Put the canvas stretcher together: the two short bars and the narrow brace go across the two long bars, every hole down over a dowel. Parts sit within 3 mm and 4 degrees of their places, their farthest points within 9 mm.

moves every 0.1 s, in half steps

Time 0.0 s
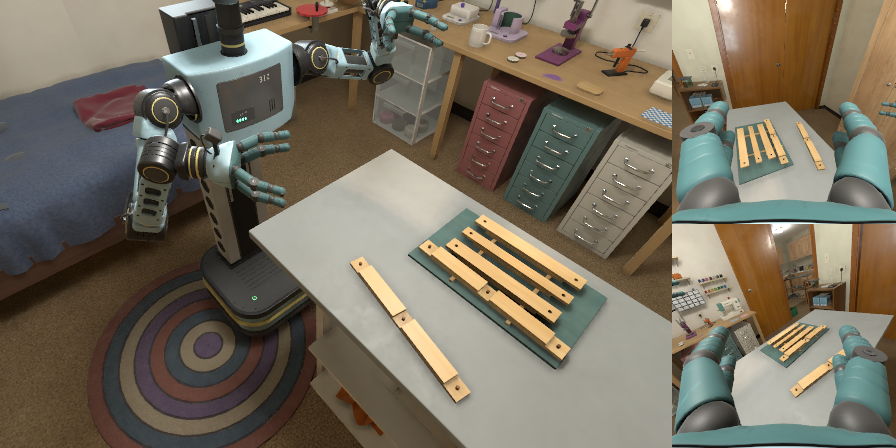C547 R474616397600507502500524403112t519434631i519566631m481566631r481434631e384679415 L546588485533507406406497467112t519566631i519434631m481434631r481566631e536648574

R499504496 L500502494t500499500i500501500m500501500r500499500
L502508492t500488500i500512500m500512500r500488500
L503522486502500500500t500488500i500512500m500512500r500488500
L511546474504502501500t500489500i500511500m500511500r500489500
L519574464508502502500t500489500i500511500m500511500r500489500
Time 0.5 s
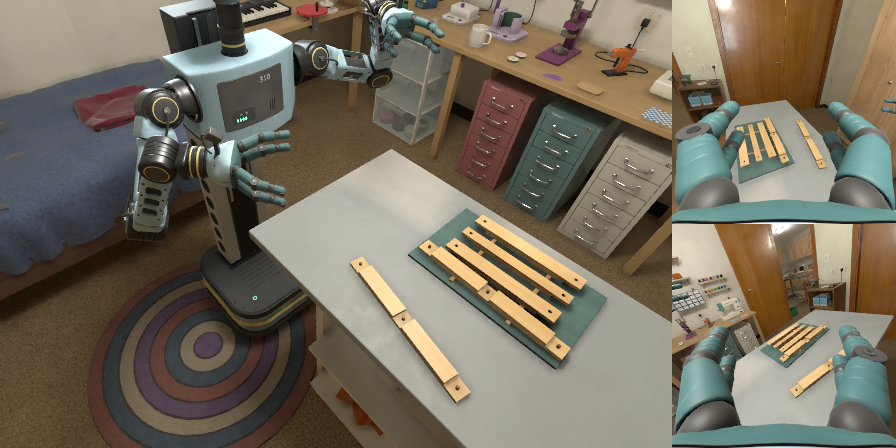C547 R474616397600507502500524403112t519434631i519566631m481566631r481434631e385679415 L547593483532508406405497468090t519553631i519446631m481446631r481554631e535651573

L528600455510504502500t500489500i500511500m500511500r500489500
L531614450510504502500t500489500i500511500m500511500r500489500
L532620448510504502500t500489500i500511500m500511500r500489500
L532622448512504503500t500490500i500511500m500511500r500489500
L532622448512504503500t500496500i500509500m500509500r500491500
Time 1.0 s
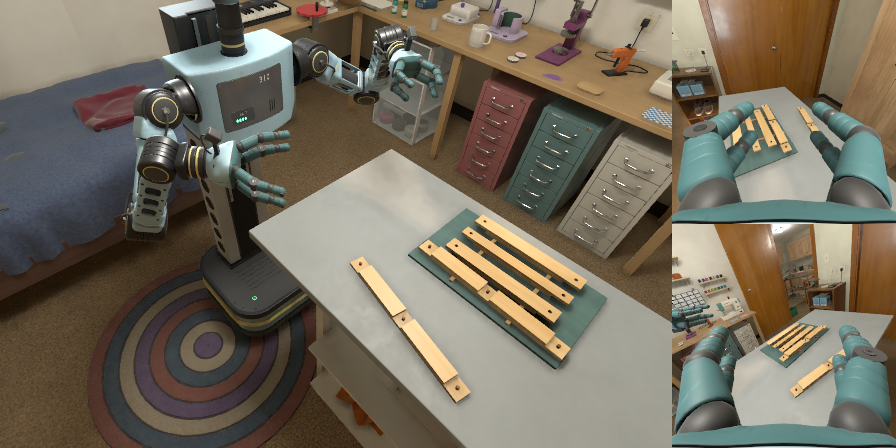C547 R474616397600507502500524403112t519434631i519566631m481566631r481434631e384679415 L553617473529515405404498471057t519536631i519462632m481462632r481538632e528667571

L532624446512504503500t500496500i500505500m500505500r500495500
L532624446512504503500
L532624448512504503500t500492498i500510498m500510498r500490498
L532624448514504503500t500499499i500502499m500502499r500498499
L532622446516504504500t500501500
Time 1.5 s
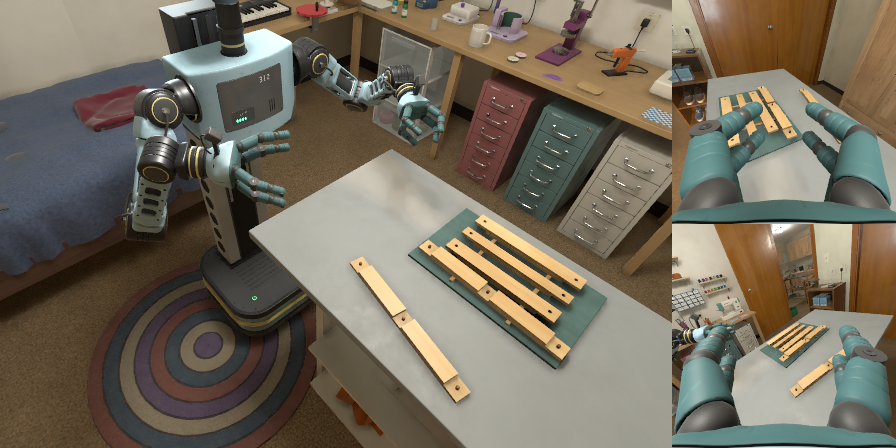C547 R474616397600507502500524403112t519434631i519566631m481566631r481434631e384679415 L559641464525522406404498473044t519530630i519470631m481470631r481530631e521674570

L532622446517506504500
L532622446521506505500e506506483
L533620444525506506500
L531618442533506506500
L528608445539506508500
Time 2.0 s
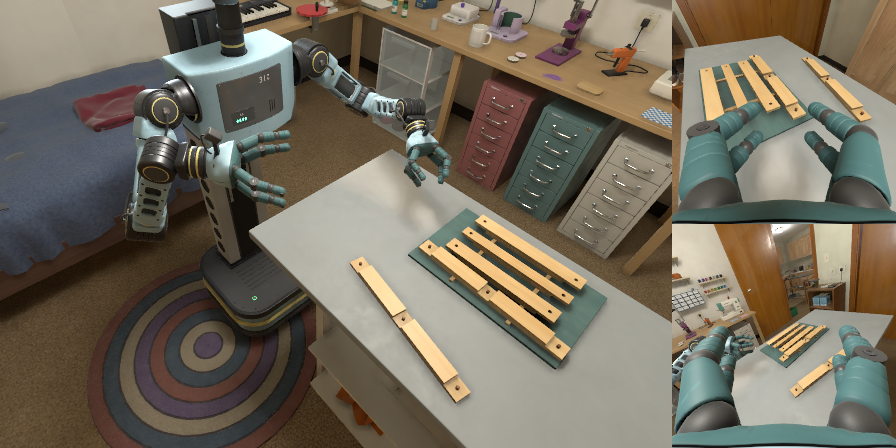C547 R474616397600507502500524403112t519434631i519566631m481566631r481434631e384679415 L566669452519540411402499478049t519533631i519468631m481468631r481532631e523675564

L525594449544506507500
L521574456546506507500
L516554463548506508500
L512536470548506508500
L506522475548504508500
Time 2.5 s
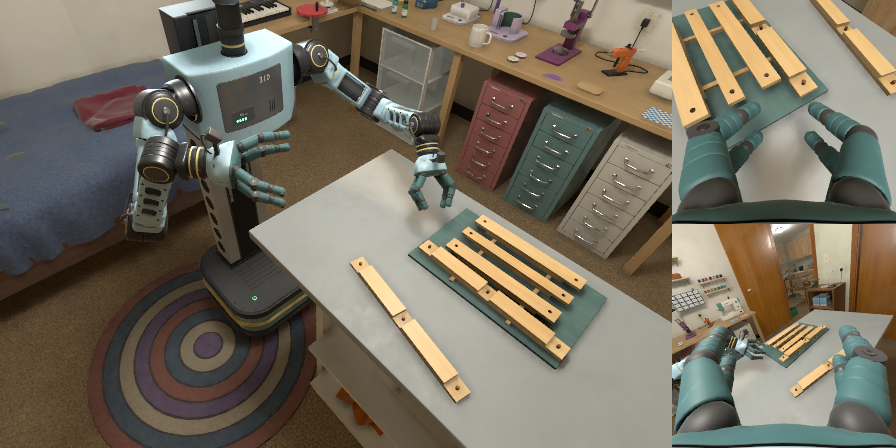C547 R474616397600507502500524403112t519434631i519566631m481566631r481434631e384679415 L569683444513566426402500483049t519533631i519468631m481468631r481532631e533671550

L503512478548504508500
L501506480548506506500e527464424
L501502482548506506500
L499500481548506506500
L499500481548504506500
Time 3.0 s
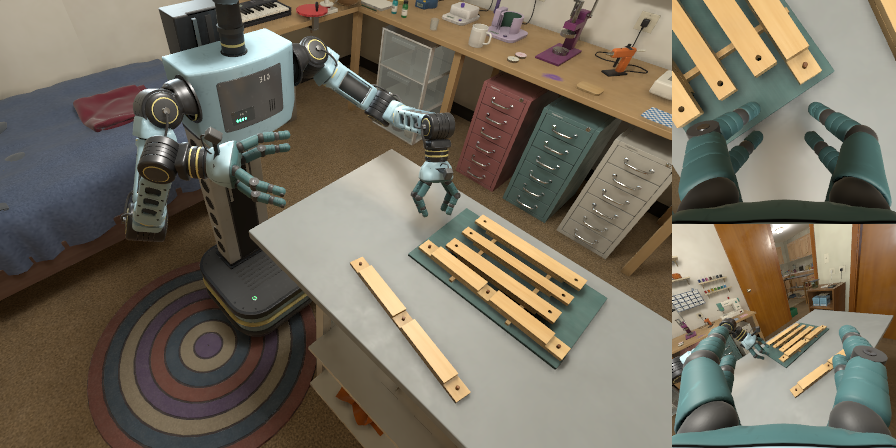C547 R474616397600507502500524403112t519434631i519566631m481566631r481434631e384679415 L570685441506589455401501487049t519533631i519468631m481468631r481532631e538663532

L499500481548504506500
L499500481548504506500
L497500481546506507500
L496500483538504505500
L499500487528502503500
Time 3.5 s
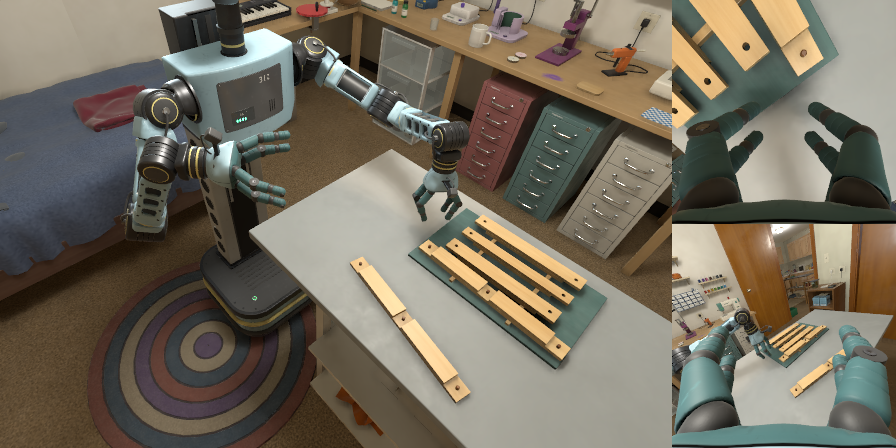C547 R474616397600507502500524403112t519434631i519566631m481566631r481434631e384679415 L569685438501599486400500491049t519533631i519468631m481468631r481532631e538652513

L500500492518502501500
hold
hold
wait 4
L499504496
L500506494
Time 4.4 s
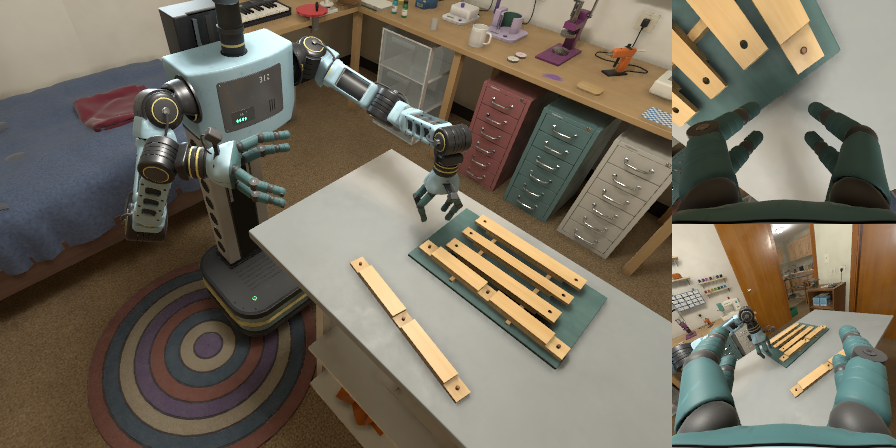C547 R474616397600507502500524403112t519434631i519566631m481566631r481434631e384679415 L569684438501600491400500492049t519533631i519468631m481468631r481532631e537649508

hold
hold
hold
hold
B499496501
B496488504
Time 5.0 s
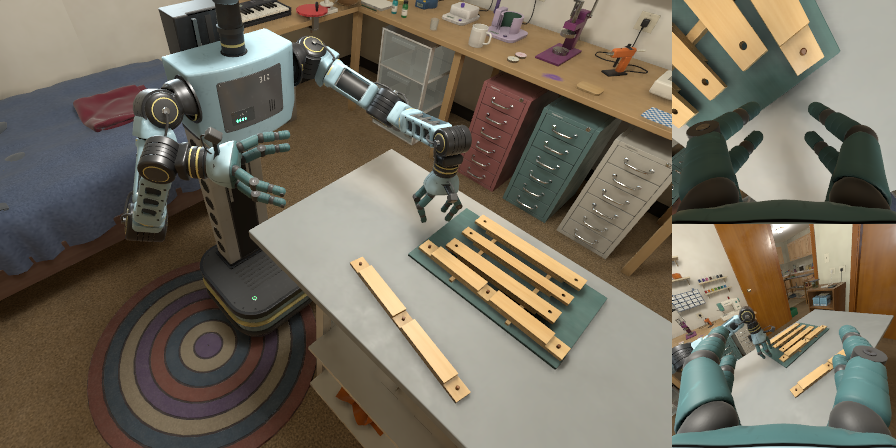C547 R474616397600507502500524403112t519434631i519566631m481566631r481434631e384679415 L569685438501600491400500492049t519533631i519468631m481468631r481532631e536649508

B492477509
B489467512
B487460516
B486452519
B484446521
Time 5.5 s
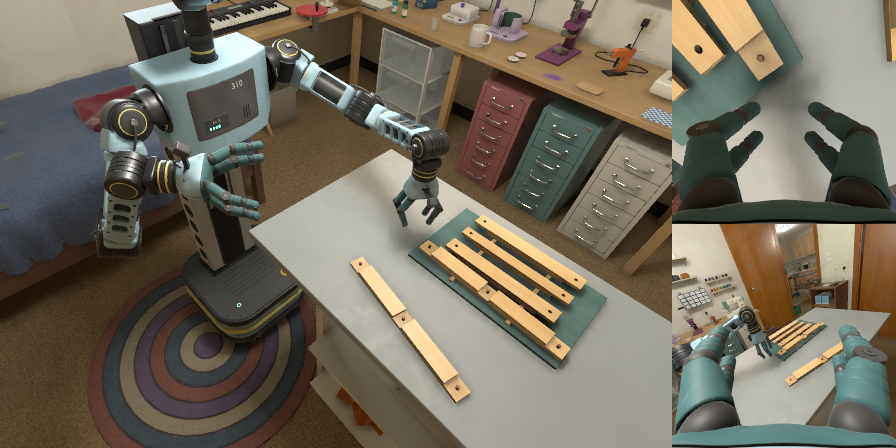C547 R461617388600507507505525403112t519434631i519566631m481566631r481434631e371679404 L554685434501600492401500487049t519533631i519468631m481468631r481532631e518649506

B482442523
B481440523
B481438523
B481438523
B481440523
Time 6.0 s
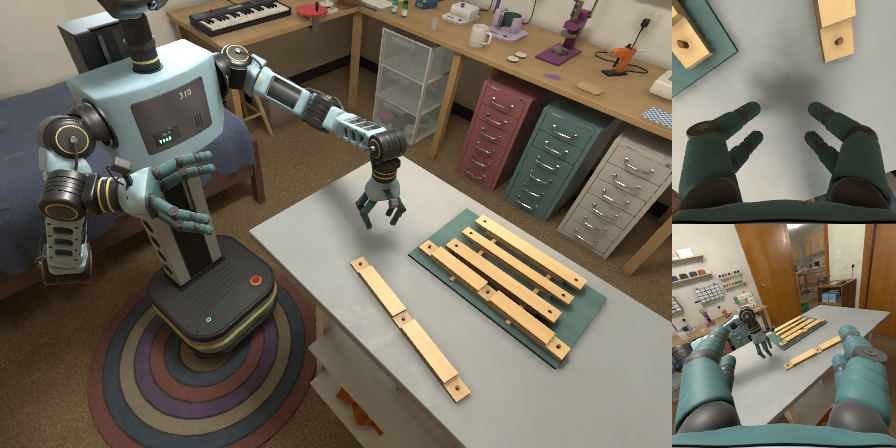C547 R440616378599507515513524404112t519434631i519566631m481566631r481434631e349679384 L528685431502600492402500478049t519533631i519468631m481468631r481532631e487649499

B482444521
B484449519
B486456517
B489464514
B491473510
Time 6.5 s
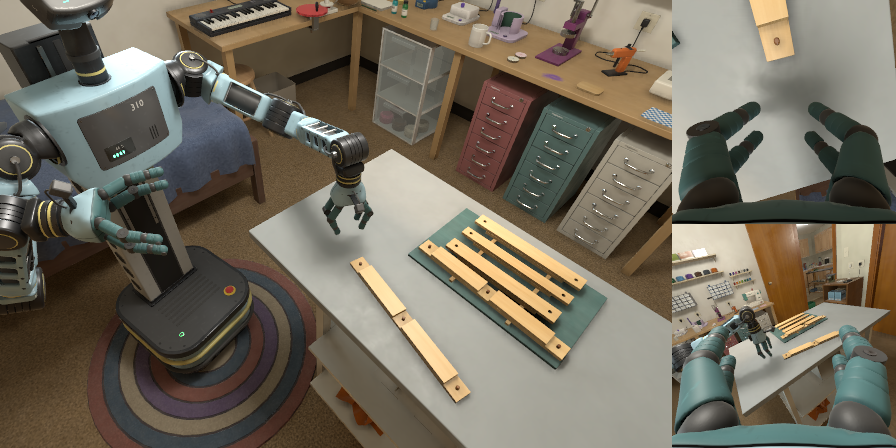C547 R424616367597507522520524405112t519434631i519566631m481566631r481434631e333679367 L508685427503600492404501471049t519533631i519468631m481468631r481532631e463649491

B494482506
hold
B503496502
B510491505
B518483509
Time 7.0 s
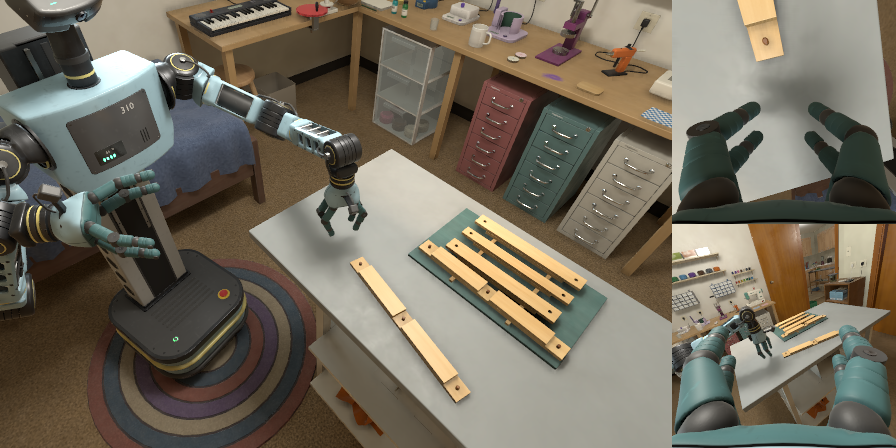C547 R423616365597507524522524405112t519434631i519566631m481566631r481434631e332679361 L506685426503600492405500470049t519533631i519468631m481468631r481532631e459649488

B525475512
B531469515
B536464518
B541460520
B544456521
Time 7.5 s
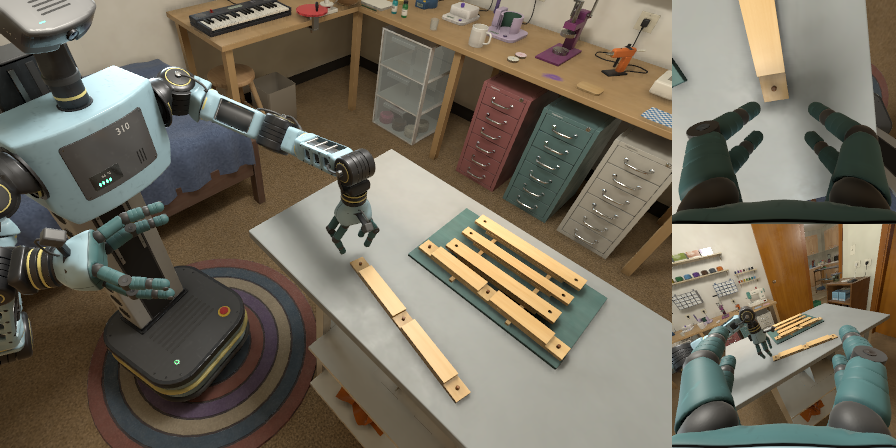C547 R434616344595507530527524407112t519434631i519566631m481566631r481434631e343679336 L513685410503600492407500464049t519533631i519468631m481468631r481532631e463649470

B546455522
R496502499 B547454523
B547454523
B546456522
B543459521
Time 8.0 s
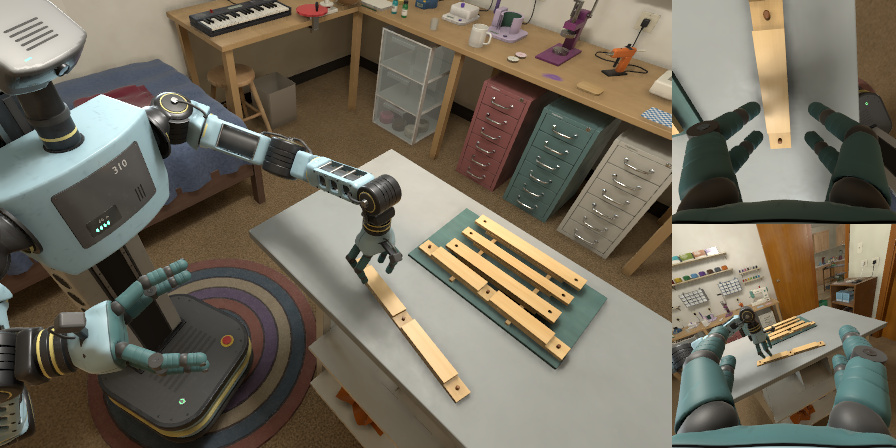C547 R452616316592507538535524410112t519434631i519566631m481566631r481434631e362679301 L525685389504600493410500456049t519533631i519468631m481468631r481532631e470649445

B538463519
B533467517
B528473513
B521479510
B513487507
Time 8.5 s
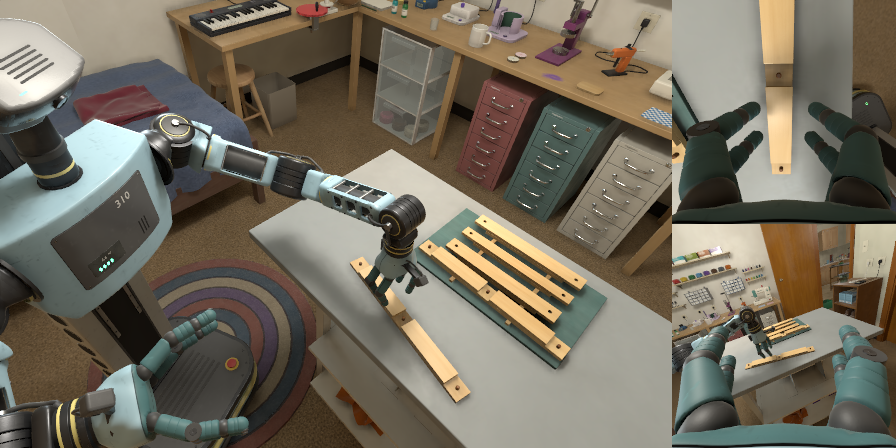C547 R466617298590507543541524412112t519434631i519566631m481566631r481434631e376679278 L535685375504600493413500451049t519533631i519468631m481468631r481532631e475650429

B506494503
hold
hold
hold
hold
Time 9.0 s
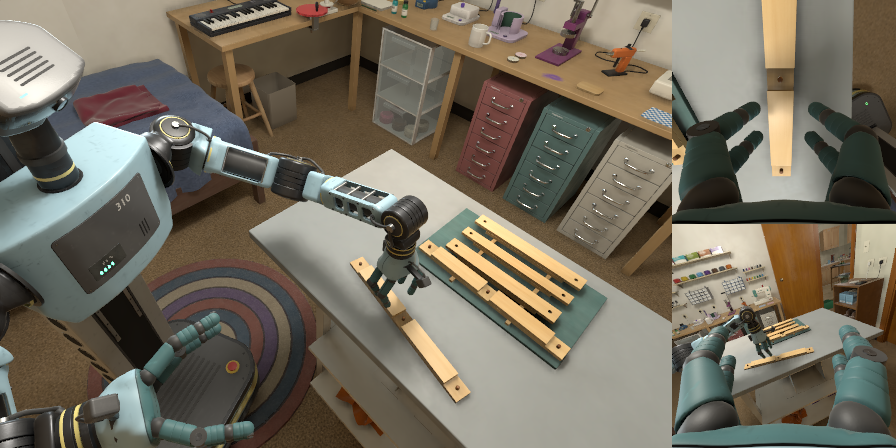C547 R466616298590507544541524412112t519434631i519566631m481566631r481434631e378679277 L535685375504600493413500450049t519533631i519468631m481468631r481532631e476650427

hold
hold
hold
L499510504
L499522506
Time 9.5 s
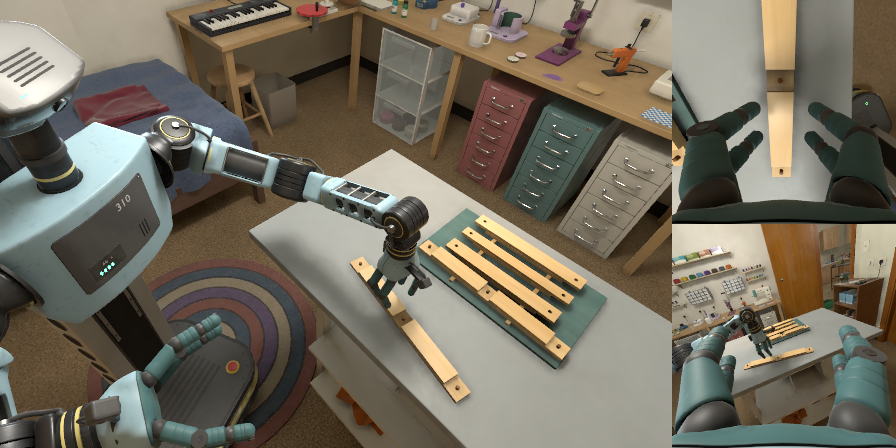C547 R467616298590507544541524412112t519434631i519566631m481566631r481434631e378679277 L535685375504600493413500450049t519533631i519468631m481468631r481532631e476650427

L500540508500498500500
L501554511
L501556511
L500552508
L499542504
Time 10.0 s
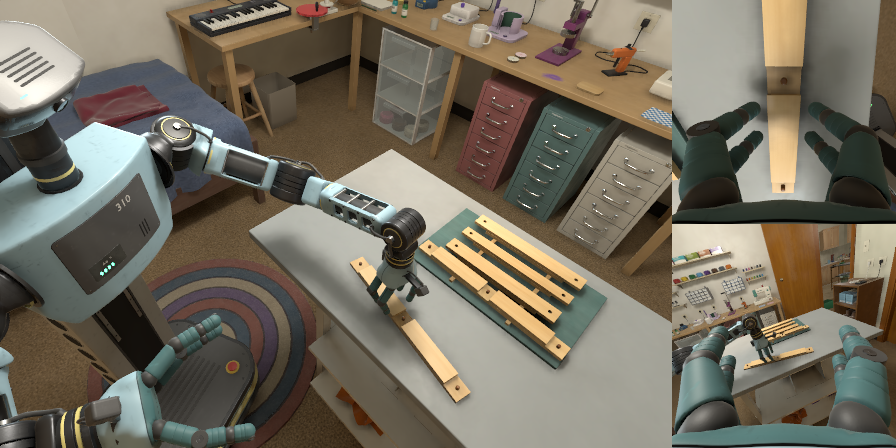C547 R467616298590507544541524412112t519434631i519566631m481566631r481434631e378679277 L536695377504600493414500449049t519533631i519468631m481468631r481532631e475653428

L498534501
hold
L498512501
hold
hold
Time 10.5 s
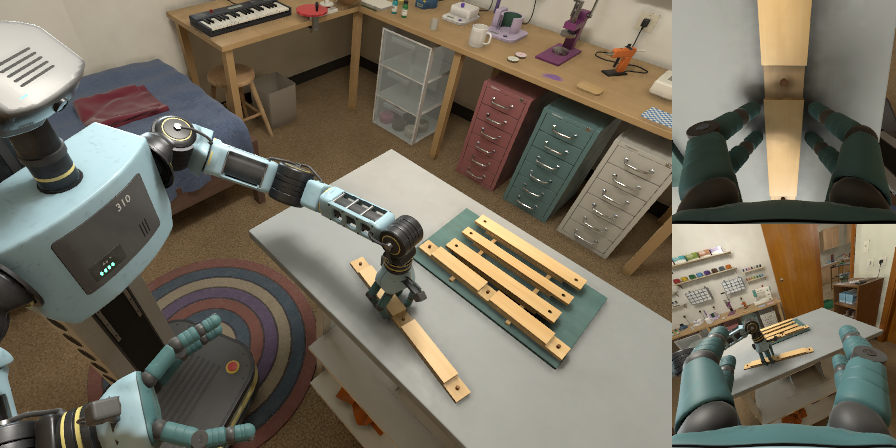C547 R467616297590507544541524412112t519434631i519566631m481566631r481434631e378679277 L536699377504600493414500450049t519533631i519468631m481468631r481532631e474655429

hold
hold
hold
L497500503
L495498505
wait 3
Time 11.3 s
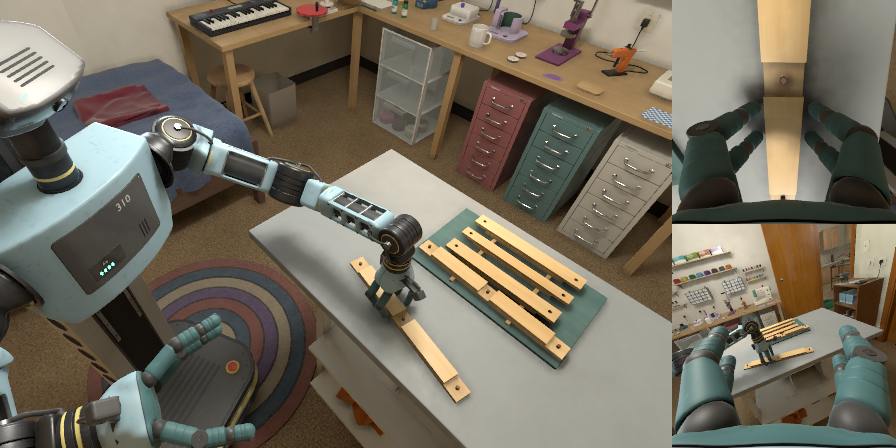C547 R467616298590507544541524412112t519434631i519566631m481566631r481434631e378679277 L535699377504600493414500449049t519533631i519468631m481468631r481532631e474655429

hold
Lt500491500i500510501m500510501r500490501
hold
hold
Lt500496500i500507500m500506500r500494500
Lt500494499i500510498m500510498r500491498
Lt500492499i500513497m500513497r500488497
Lt500490498i500515496m500515496r500485496
Lt500489497i500516495m500516495r500483495
Lt500487496i500517495m500517495r500483495
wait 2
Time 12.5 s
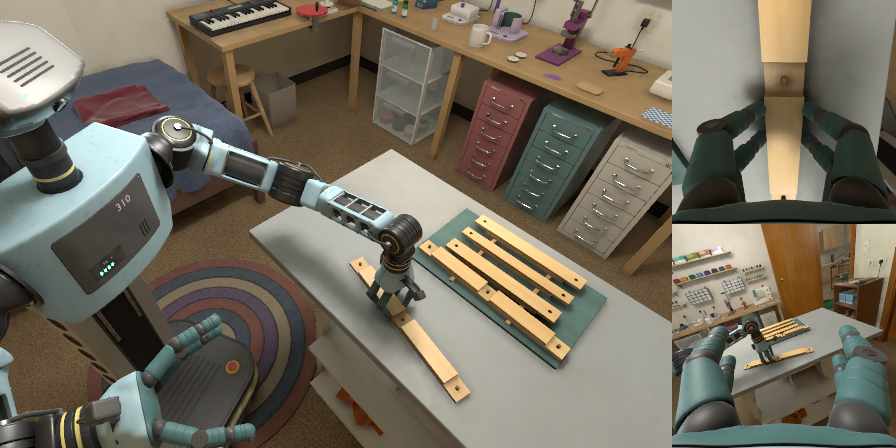C547 R467616297590507544541524412112t519434631i519566631m481566631r481434631e378679277 L535699377504600493414500450034t519525631i519475632m481475632r481525632e474655429

L500488502
L500472502
L498446501
L498428501
L498430501
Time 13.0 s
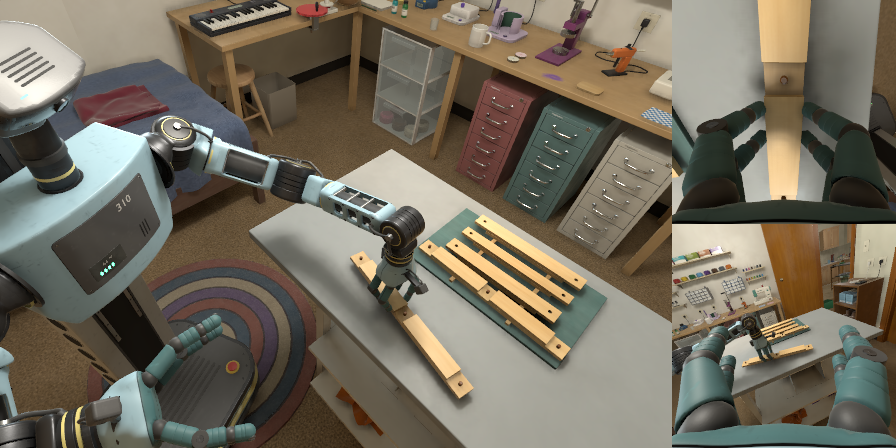C547 R467616298590507544541524412112t519434631i519566631m481566631r481434631e378679277 L536692377504600493414500450034t519525631i519474632m481475632r481525632e475652430

L498444501
L498468501
hold
L498494501
hold
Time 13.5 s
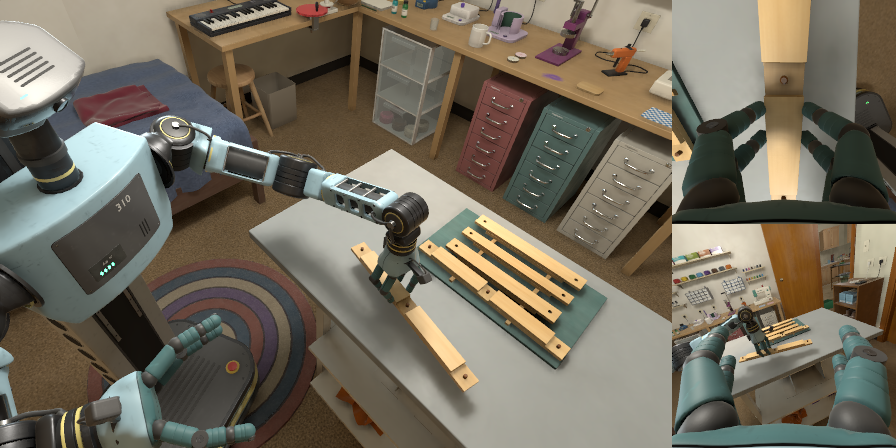C547 R467616297590507544541524412112t519434631i519566631m481566631r481434631e378679277 L536684377504600493414500449034t519525631i519474632m481475632r481525632e476649429

hold
hold
L491502510498494500500e497510505
L482502522498486500500
L466500543498474500500
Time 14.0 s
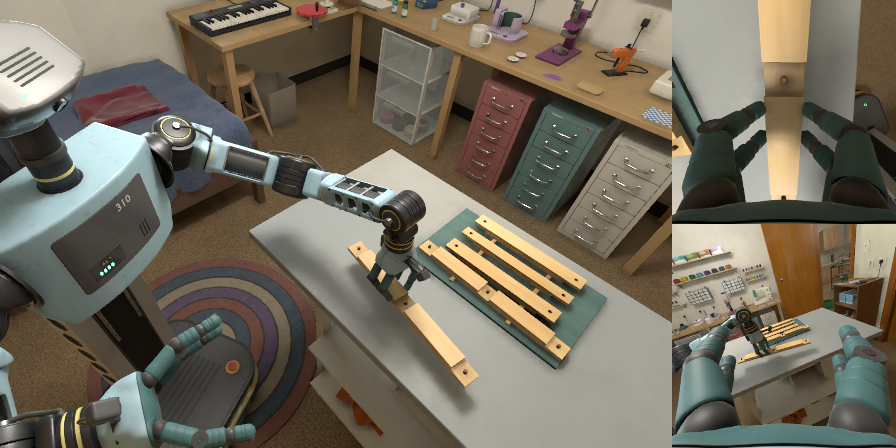C547 R467616297590507544541524412112t519434631i519566631m481566631r481434631e378679277 L535684378505600493415500447034t519525631i519474632m481475632r481525632e476651431

L455500563500464498500e484520579
L446500575500458500500e481506598
L441500578500454500500e480492606
L439502579500452502500e474486603
L439502578500450502500e468490593
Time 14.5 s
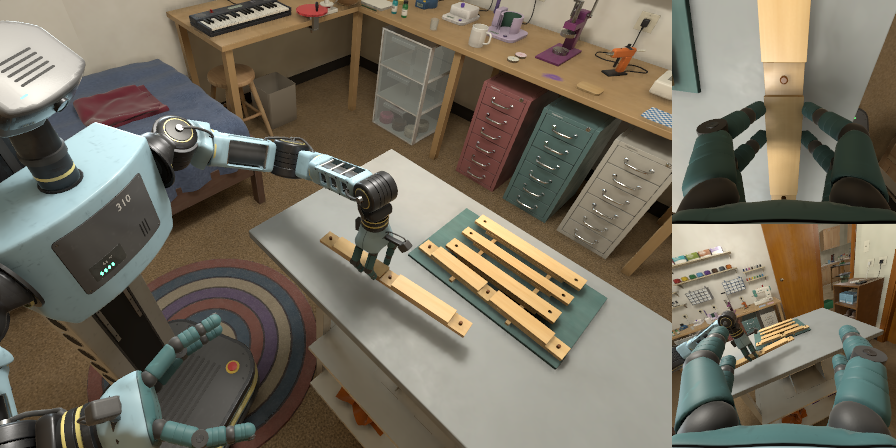C547 R467616298590507544541524412112t519434631i519566631m481566631r481434631e378679277 L525684393508599494435501424034t519525631i519474632m481475632r481525632e471653451

L439502578501450502500e465492584
L442502576501450502500
L442502576500450502500
L444500575500450502500
L444500575500450502500
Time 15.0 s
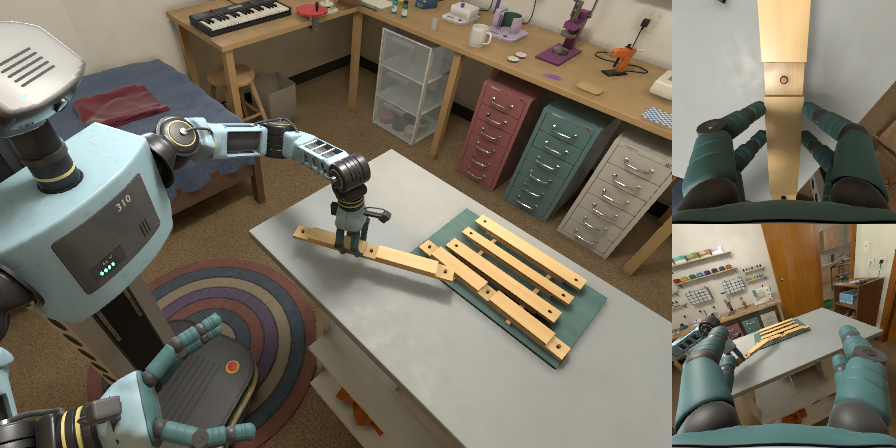C547 R467616298590507544541524412112t519434631i519566631m481566631r481434631e378679276 L512684411509600497470500405034t519525631i519474632m481475632r481525632e463651469

L445500573500452502500
L445500573501450502500
L445500573502450500500
L445502573502450500500
L443502572500450500500
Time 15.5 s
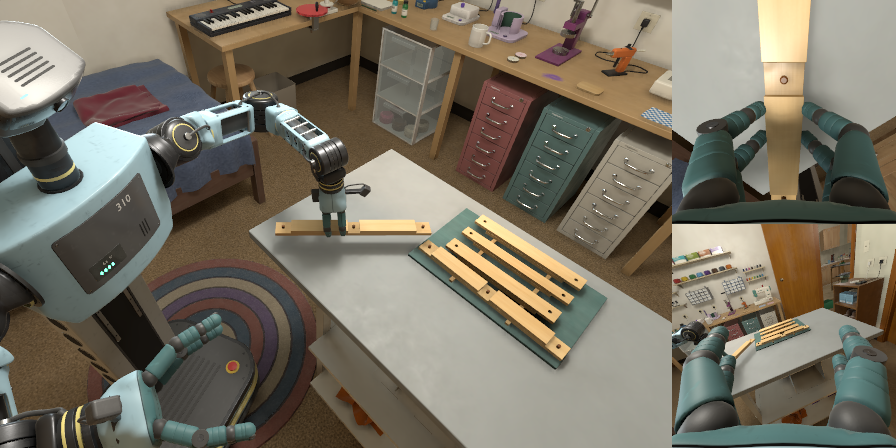C547 R467616298590507544541524412112t519434631i519566631m481566631r481434631e378679276 L501684426509600501506501400034t519525631i519474632m481475632r481525632e451640485

L442500574500450502500
L442498574500450502500
L442498576500450502500
L442500576500450500500
L441500580500450500500
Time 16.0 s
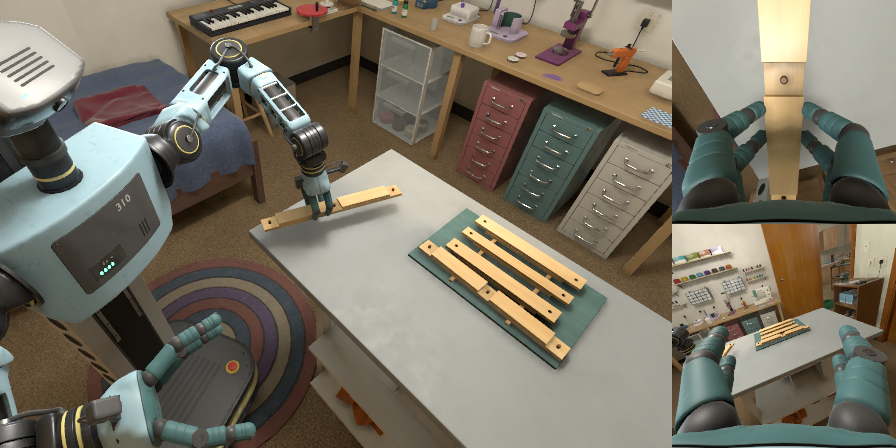C547 R467616298590507544541524412112t519434631i519566631m481566631r481434631e378679276 L490684441508600504537500407034t519525631i519474632m481475632r481525632e434611492

L441502580500452500500
L441516578502454500500
L447534571502458500500
L461558548502472500500
L479572526500484500500
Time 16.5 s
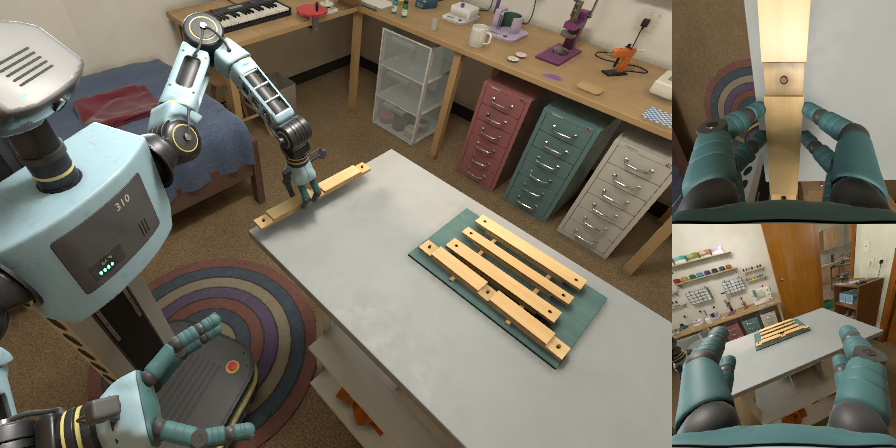C547 R467616298590507544541524412112t519434631i519566631m481566631r481434631e378679276 L479691457507600506566500424034t519525631i519474632m481475632r481525632e421597491

L492568508
L496552501
L496530499
hold
hold
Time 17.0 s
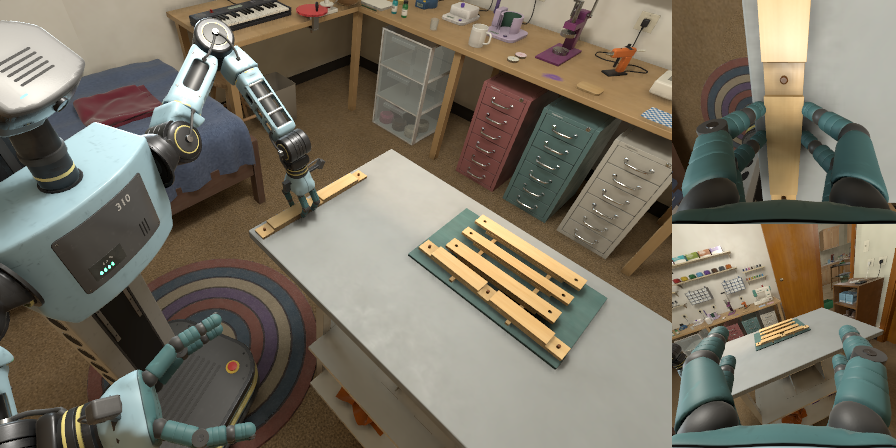C547 R467616298590507544541524412112t519434631i519566631m481566631r481434631e378679276 L478699457507600506567500425034t519525631i519474632m481475632r481525632e425600491

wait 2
L498504500t500499500i500503500m500502500r500498500
Li500501500m500501500r500499500
L500506500t500501500i500499500m500499500r500501500
L500504500t500502500i500497500m500498500r500503500
L498490500t500505500i500496500m500496500r500505500
L498470501t500509499i500492499m500492499r500507499
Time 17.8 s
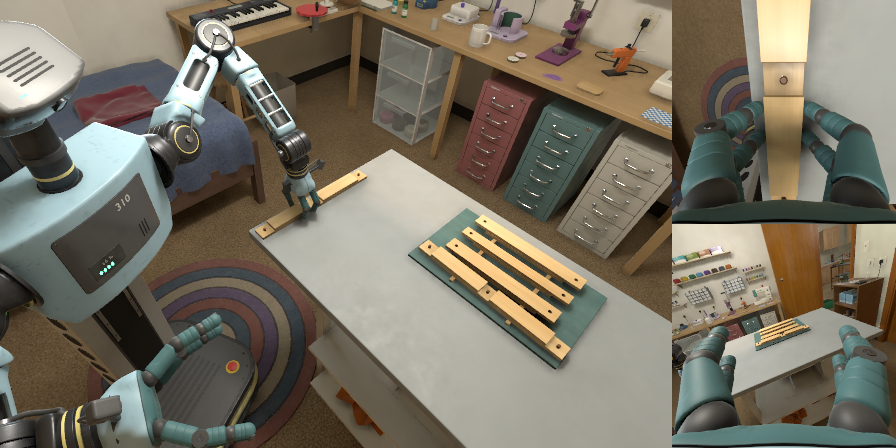C547 R467616298590507544541524412112t519434631i519566631m481566631r481434631e378679276 L478699457507600507567500425041t519528631i519471632m481472632r481529632e425600491

L500436508t500506500i500495499m500494499
L507414520m500497499r500503499
L522422551500496500500e453480497
L537448583500492502500t500499500
L547476609500490502500
